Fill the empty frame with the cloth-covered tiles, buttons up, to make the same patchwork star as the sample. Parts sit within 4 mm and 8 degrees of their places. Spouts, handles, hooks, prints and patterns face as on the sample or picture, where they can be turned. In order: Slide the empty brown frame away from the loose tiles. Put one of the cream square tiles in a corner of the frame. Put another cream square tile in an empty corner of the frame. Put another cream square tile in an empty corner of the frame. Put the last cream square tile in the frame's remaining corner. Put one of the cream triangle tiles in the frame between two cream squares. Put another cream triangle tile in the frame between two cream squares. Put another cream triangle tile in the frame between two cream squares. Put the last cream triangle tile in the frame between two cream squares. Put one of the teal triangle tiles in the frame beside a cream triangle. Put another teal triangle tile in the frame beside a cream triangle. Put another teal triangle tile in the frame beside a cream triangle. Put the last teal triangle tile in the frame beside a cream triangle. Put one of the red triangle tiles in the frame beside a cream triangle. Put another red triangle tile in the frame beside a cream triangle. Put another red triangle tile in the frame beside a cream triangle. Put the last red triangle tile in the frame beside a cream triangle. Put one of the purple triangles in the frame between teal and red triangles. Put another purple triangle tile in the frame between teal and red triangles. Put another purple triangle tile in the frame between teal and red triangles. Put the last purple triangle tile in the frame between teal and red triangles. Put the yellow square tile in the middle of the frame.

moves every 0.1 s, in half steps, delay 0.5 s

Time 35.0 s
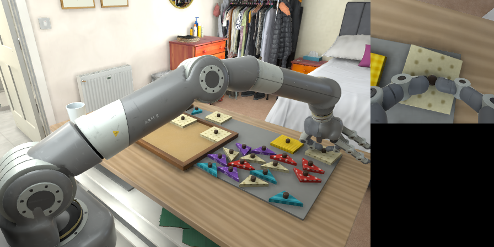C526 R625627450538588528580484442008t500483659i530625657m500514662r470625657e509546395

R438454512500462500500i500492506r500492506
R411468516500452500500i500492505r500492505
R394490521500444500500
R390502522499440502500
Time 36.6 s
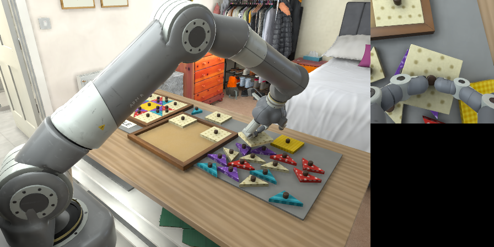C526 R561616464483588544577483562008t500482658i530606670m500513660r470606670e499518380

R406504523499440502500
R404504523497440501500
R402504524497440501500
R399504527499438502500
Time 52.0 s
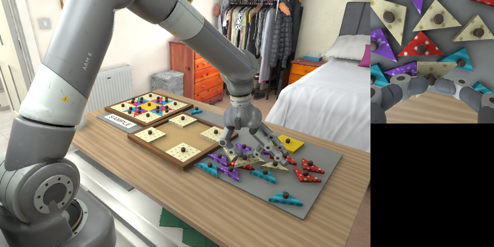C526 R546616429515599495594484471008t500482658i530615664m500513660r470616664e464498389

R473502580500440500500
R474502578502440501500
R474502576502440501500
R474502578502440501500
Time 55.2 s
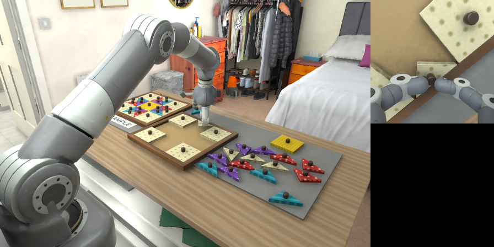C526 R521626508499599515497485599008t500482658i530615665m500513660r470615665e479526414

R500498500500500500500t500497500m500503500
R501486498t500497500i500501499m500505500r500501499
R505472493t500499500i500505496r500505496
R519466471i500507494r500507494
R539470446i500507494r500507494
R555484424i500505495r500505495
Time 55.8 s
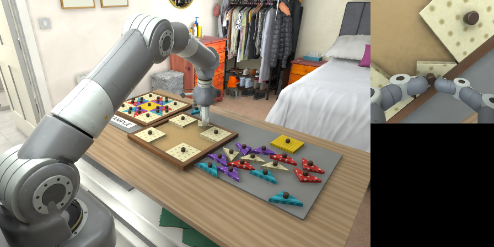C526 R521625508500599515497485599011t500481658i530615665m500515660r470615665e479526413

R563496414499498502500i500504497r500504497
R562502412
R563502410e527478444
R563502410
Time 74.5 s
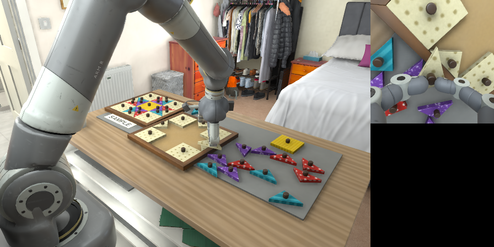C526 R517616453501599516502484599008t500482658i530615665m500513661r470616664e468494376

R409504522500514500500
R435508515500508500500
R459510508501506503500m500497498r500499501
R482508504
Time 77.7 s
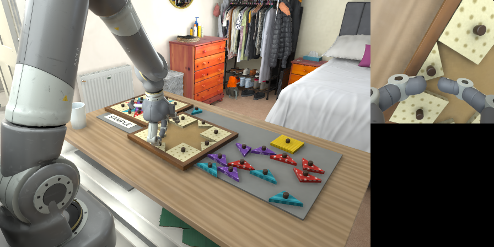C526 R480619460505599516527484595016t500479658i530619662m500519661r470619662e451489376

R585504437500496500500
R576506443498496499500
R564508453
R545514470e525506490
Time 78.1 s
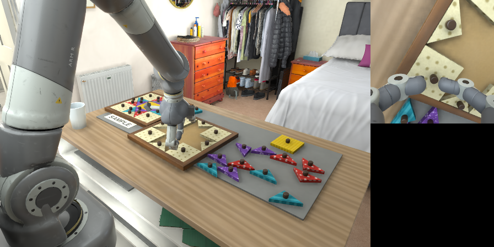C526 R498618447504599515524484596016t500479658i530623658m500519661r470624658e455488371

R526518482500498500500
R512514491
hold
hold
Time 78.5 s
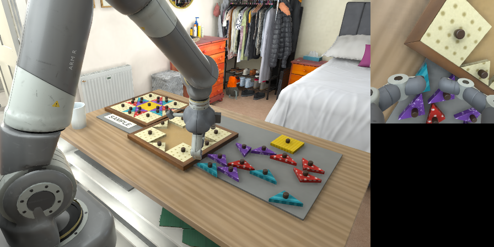C526 R514618435503599516520484597016t500479658i530624657m500519661r470625657e459489368

hold
R501514498
R498526499
R498528499500502500500
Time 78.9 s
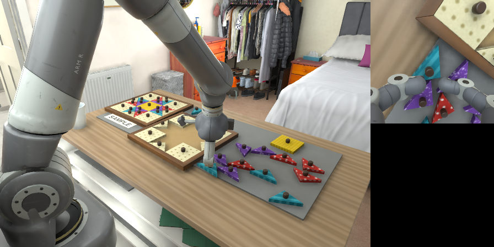C526 R521621430502599516519484597016t500479658i530624657m500519661r470625657e464490367

R500524500t500504500m500495499
R500516500t500505500m500494499
R502510501
Rt500504500m500495500
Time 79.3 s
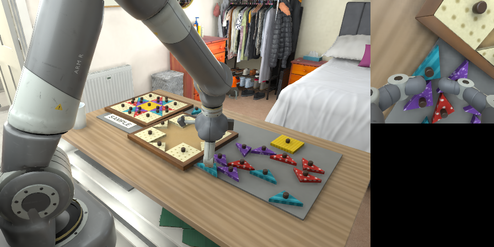C526 R521622430503599515519484597016t500479658i530624657m500519661r470625657e464490367

Rt500499500m500499500
Rt500499499i500497503m500498498r500497503
R500500500i500495505m500498498r500494505
R500484500t500502499i500494505m500497498r500493506
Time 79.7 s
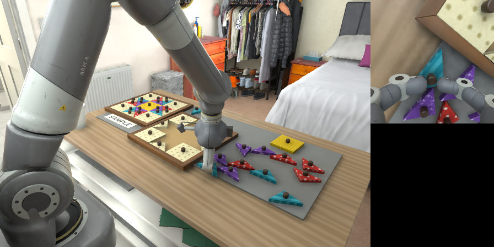C526 R521627430503599515520484597009t500482658i530624657m500515660r470625657e467492369

R498466506m500498500
R489456530500498500500r500495503
R479456558500496500500i500497502
R471472585500496500500i500497502m500497499r500498502
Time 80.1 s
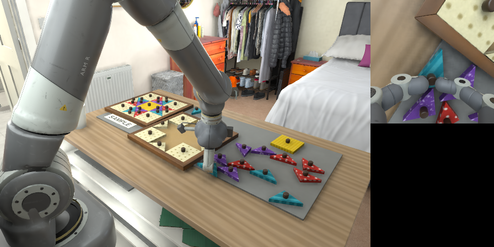C526 R521627430503599515520484597008t500482658i530623658m500514660r470624658e467492369

R465492602500494500500m500497498
R466504600500494500500
R470506589500496500500i500499501r500500499
R477508564r500502498
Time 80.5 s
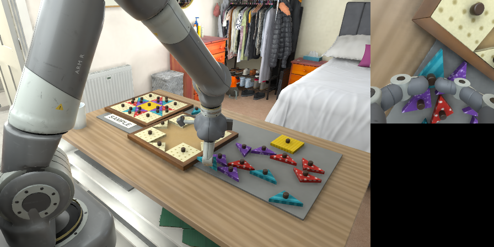C526 R519619434503599516519484597008t500483658i530618663m500514660r470616664e463490369

R486510538r500502498
R494506517r500499501
hold
R500502500
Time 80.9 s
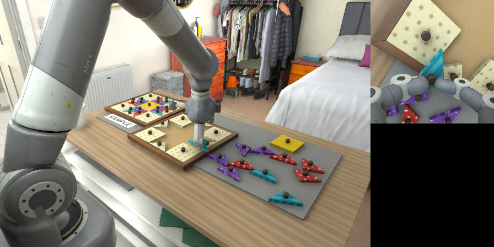C526 R512617456502599515515485598008t500483658i530615664m500514660r470616665e465494379

hold
R501506498500498500500
R499518497
R499528497
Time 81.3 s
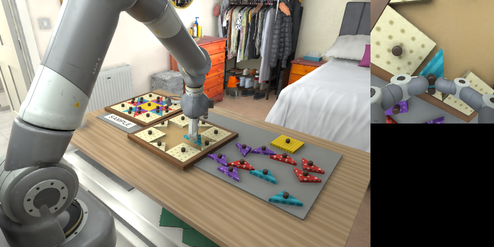C526 R509618463502599515515485598008t500483658i530614665m500514660r470617663e466496382

R501532498
R500526500
R501518498
R501512498
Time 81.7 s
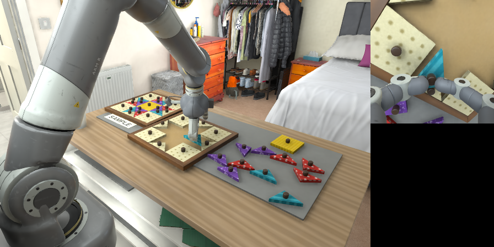C526 R509618463502599515514484598008t500483658i530614665m500514660r470615665e466496382

R501508498
R501506498
hold
R500504500
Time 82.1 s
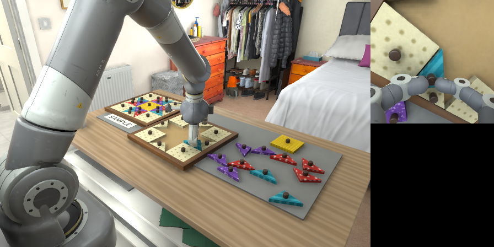C526 R509624463502599515514485598008t500483658i530614665m500514660r470614665e468497384

R500504500
hold
Rt500501500
Rt500501500m500499500
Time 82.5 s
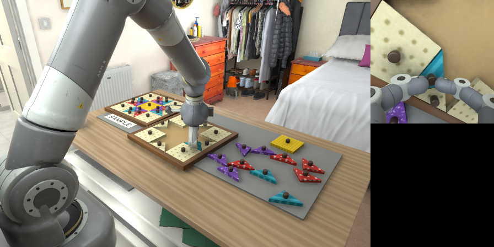C526 R510625463502599515514484598008t500483658i530614665m500514660r470614665e469498384

R500502500501500498500t500499500m500501500
Rt500498500m500502500
R500498500500500500500t500496500m500504500
R501482498t500497500i500504497m500504500r500504497
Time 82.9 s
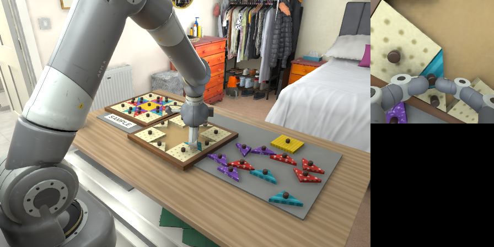C526 R510626463502599515514485598008t500483657i530614665m500514660r470614665e469498384

R508468490500502500500i500507495r500507494
R530468464500510500500i500508494r500508493
R554476439499516502500i500506495r500506495
R572488420499520502500i500503497r500504497
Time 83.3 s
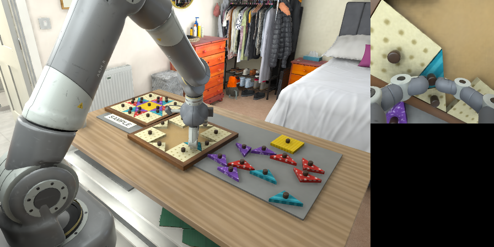C526 R509625463503599515514484598010t500482658i530614665m500515660r470614665e468498384

R579498412500524500500r500502498
R580502410500524500500i500503497r500501499
R580502410500526500500i500505496
R579502412500526500500
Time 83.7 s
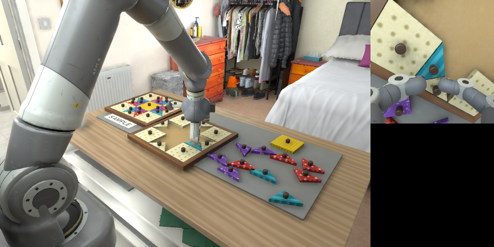C526 R514619457504599515519484597016t500480657i530622660m500519660r470621660e467495379

R580502410500526500500i500503497r500505496
R580502410500526500500
R580502410498526499500r500503497
R579502412498526499500
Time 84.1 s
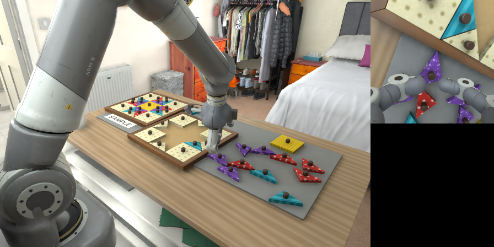C526 R529618440506599515533484593016t500479657i530621661m500519660r470622659e468493373

R577504413500524500500
R573504416500522500500
R565508426498518499500
R546514449499512497500
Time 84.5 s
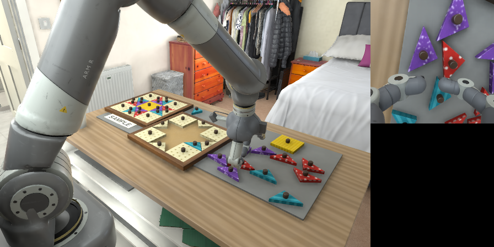C526 R549618418508599514554484583016t500479657i530625657m500519660r470625657e474494366

R526520471501508498500
R511514487
hold
hold
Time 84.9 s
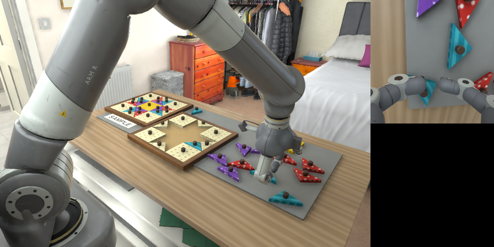C526 R564618400510599512567484573016t500479657i530625657m500519660r470625657e479497363

hold
R500514500
R500526500
R500530500
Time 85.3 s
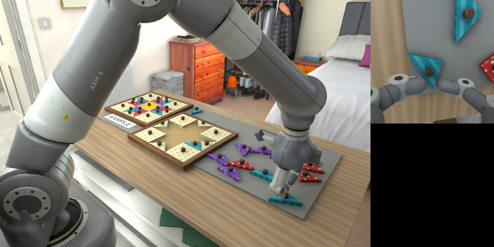C526 R571621392511599511571484568016t500479657i530625657m500519660r470625657e484499362

R500524500t500504500m500495499
R498516499t500505500
R500510500m500495500
Rt500504500m500495500
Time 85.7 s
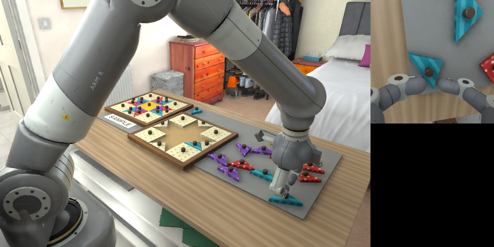C526 R571622393511599511571484569016t500479657i530625657m500519660r470625657e484499362

R500502500t500499500m500499500
Ri500496503m500498498r500496503
R500500500t500499499i500494505r500494506
R500484500t500502499i500493505m500497498r500493506
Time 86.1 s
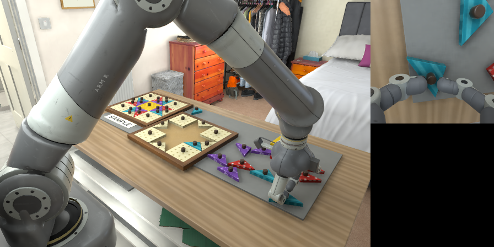C526 R571627393511599511571484568011t500482658i530625657m500516660r470625657e486501362

R497468503500496500500i500495504m500498499r500494505
R481456523500482500500i500496504m500498500
R466454547500466500500r500497502
R449470571498456499500i500497502
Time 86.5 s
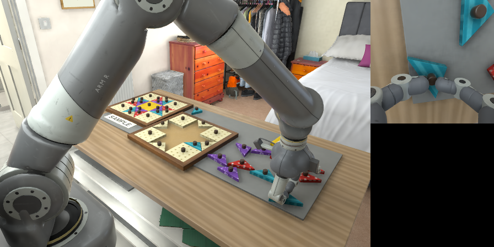C526 R571627393511599511571484569008t500482658i530623658m500514660r470623658e486501362

R438490584498450499500i500501499
R433500590499444502500
R435502591499442502500i500499500
R436504587500444500500
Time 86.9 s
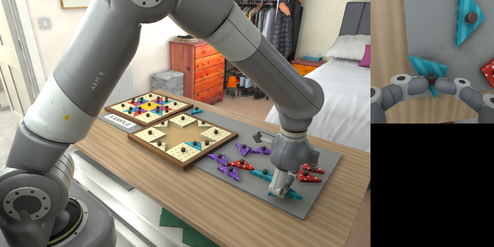C526 R568619396511599513564484575008t500483658i530618663m500514660r470616664e481497362

R436504587502442501500
R437502586501442503500
R439502584499442502500
R440502582500442500500
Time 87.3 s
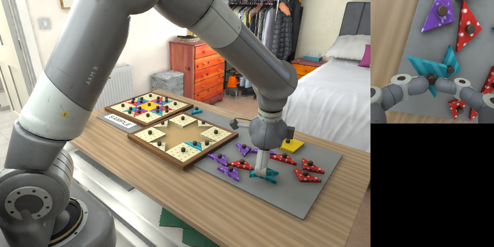C526 R554616415505599515529485594008t500483658i530617663m500514660r470615665e477496365

R440502582502442501500
R441502581502442501500
R441504581500444500500
R440502582500444500500
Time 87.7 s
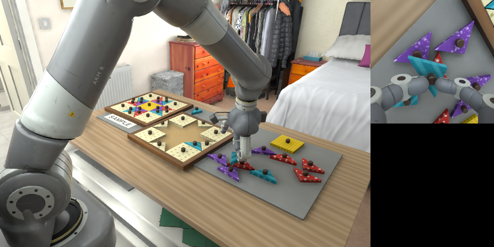C526 R540616434498599515485485598008t500483658i530614665m500514660r470615665e478497369

R439502584502442501500
R439502584502442501500
R439502586500442500500
R435502589500442500500
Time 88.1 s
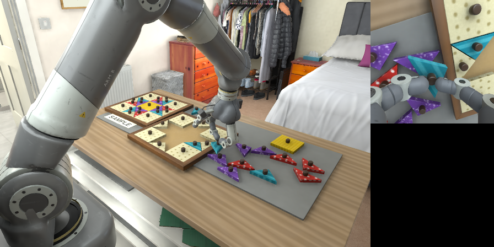C526 R527616453491599513443485581008t500483658i530614665m500514660r470615665e481501376

R433502590500444500500
R433502590500444500500
R433504590500448500500
R438506584502454501500
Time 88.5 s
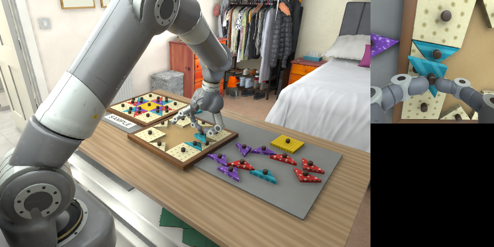C526 R513616471486599508414484548008t500483658i530614665m500514660r470615665e483508387

R445506574503460499500
R462506552503472499500
R476510532500484500500
R491508514t500501500m500497498r500499501
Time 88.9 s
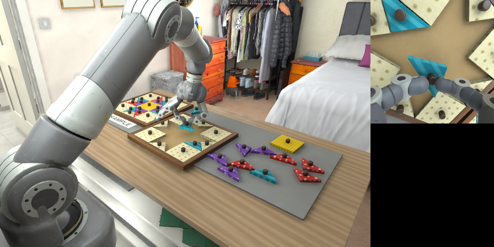C526 R498616491484599500401484506008t500483658i530614665m500514660r470615665e483519403

R499504504502498501500
hold
hold
R502502501500496500500
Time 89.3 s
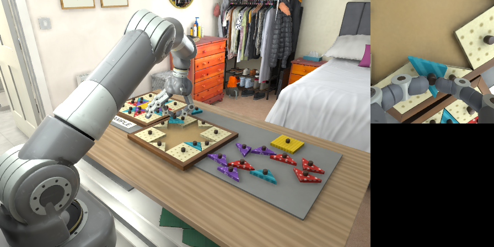C526 R488617506485599497403484480008t500483658i530614665m500514660r470615665e479527414

R502504501500492500500
R502516501500494500500
R500528500
R500530500
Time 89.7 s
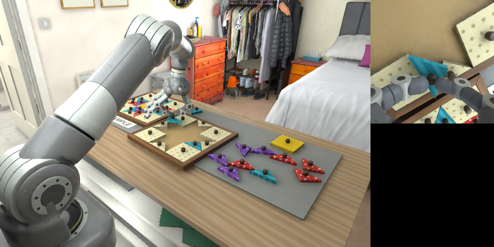C526 R487618507485599497404484478008t500482658i530614665m500514660r470614665e479528415

R500526500
R500518500
R497512501
R497508503
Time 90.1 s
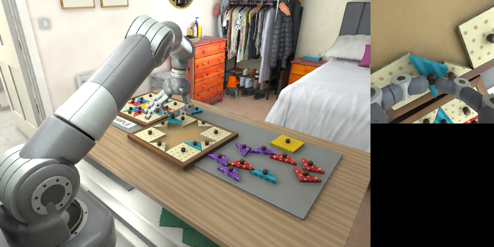C526 R487619507485599496405484474008t500482658i530614665m500514660r470614666e479529415

R497508501
hold
hold
hold
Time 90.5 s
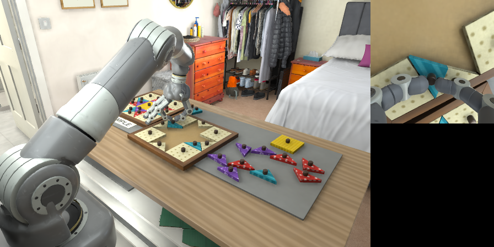C526 R487625507485599496405484474008t500482658i530614665m500514660r470614666e480531416

R502500501
R501498503
hold
hold
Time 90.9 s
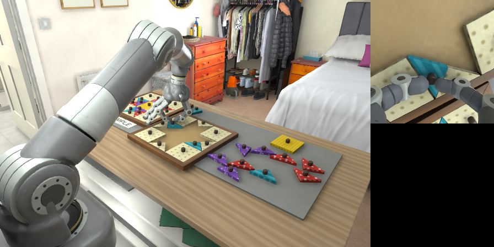C526 R487625507485599496405484474008t500483658i530614665m500514660r470614666e480531417

R502504501
R502506501
hold
R500506500
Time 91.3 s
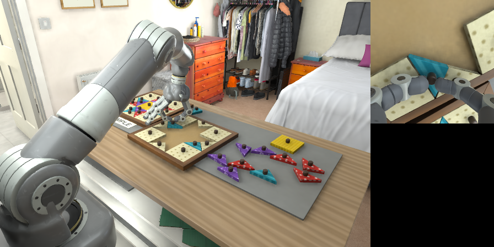C526 R487625508485599496405484474008t500482658i530614665m500514660r470614666e480531417

hold
hold
R502504501498498499500m500498499
Rt500501500m500499500
R500504500500500500500t500499500m500501500
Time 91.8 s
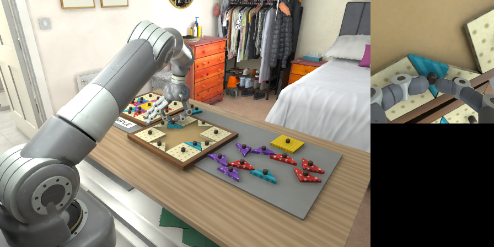C526 R487625508485599496405484474008t500483658i530614665m500514660r470614666e480532417

R501500498t500497500m500502500
R502484501502502501500t500496500m500503500
R505468508504504501500
R523466532512514502500i500503498m500502500r500503498
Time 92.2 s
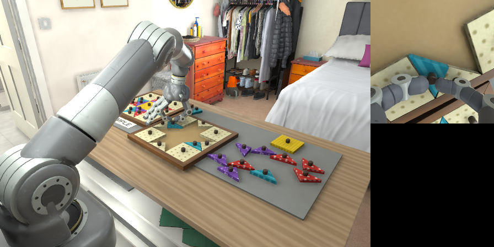C526 R487625508485599495405484473008t500483658i530614665m500514660r470614666e480532418

R542476560522524504500i500507495r500507495
R558490581530530507500i500508494m500501500r500508494
R563498591535534504500i500507495r500506495
R564502594538538501500i500505496r500504496
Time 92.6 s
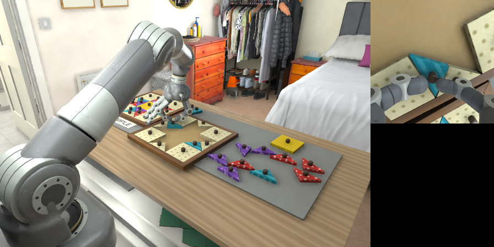C526 R488623509485599497405484474013t500480658i530614665m500516660r470614666e479531417

R562504593539538499500
R560506588535534498500r500503497
R554510579529530498500i500502498r500505496
R537516556522520497500
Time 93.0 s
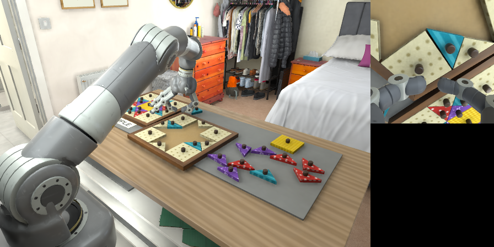C526 R497618523483597517402484490015t500479658i530621660m500518660r470621660e483537418

R519518535516512497500r500503497
R510512514
hold
R502504501
